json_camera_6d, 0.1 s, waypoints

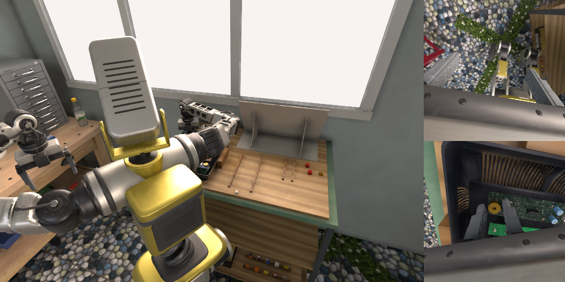R -123 -15 1317, 5 83 56, 100 -6 -1, 27. L -513 120 750, 5 83 56, 79 -37 48, 110. Base. Camera 768, -5 -83 -56
{"right": {"position": [-0.123, -0.015, 1.317], "rotation": [-0.027, -0.558, 0.829, 0.998, -0.057, -0.007], "gripper": 0.027}, "left": {"position": [-0.513, 0.120, 0.750], "rotation": [-0.605, -0.420, 0.676, 0.795, -0.372, 0.480], "gripper": 0.110}, "base": [0.000, 0.000, 0.000]}

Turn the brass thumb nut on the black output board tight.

{"right": {"position": [-0.123, -0.015, 1.317], "rotation": [-0.648, -0.397, 0.650, 0.760, -0.394, 0.517], "gripper": 0.027}, "left": {"position": [-0.513, 0.119, 0.749], "rotation": [-0.599, -0.428, 0.677, 0.799, -0.367, 0.476], "gripper": 0.110}, "base": [0.000, 0.000, 0.001]}
